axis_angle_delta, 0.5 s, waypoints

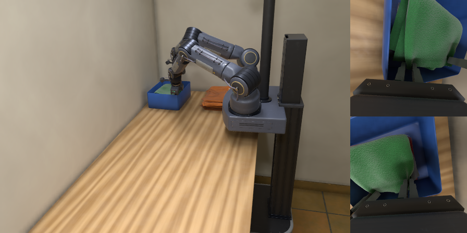R 521 -405 114, 0 0 -100, -29 -96 0, 4. L 508 -266 79, 11 -45 -88, -5 -89 45, 17. Base. Camera 32 1595 809, 23 -88 -41, -97 -23 -5

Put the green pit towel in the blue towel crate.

right position: 0.0 0.0 0.0; rotation: -0.12 -0.02 0.99 0.1; gripper: 0.0
left position: 0.0 -0.6 0.1; rotation: 0.98 -0.19 0.00 1.2; gripper: 0.7
base: 0.0 0.0 0.0
